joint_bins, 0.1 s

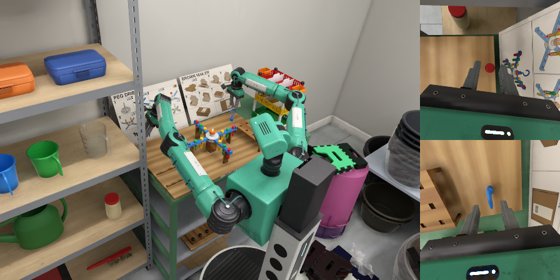R joints 118 54 -112 70 -76 95 -67, 663 -498 133, 1 0 -100, 99 -16 1, 38. L joints 102 -9 -112 27 -93 97 -77, 813 69 97, 18 46 -87, 94 -34 1, 34. Torso joints 454. Base. Camera -418 921 1166, 53 -60 -60, -71 -70 7

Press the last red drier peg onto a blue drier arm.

128 128 128 128 128 128 128 89 128 128 128 127 128 128 128 80 128 128 128 128
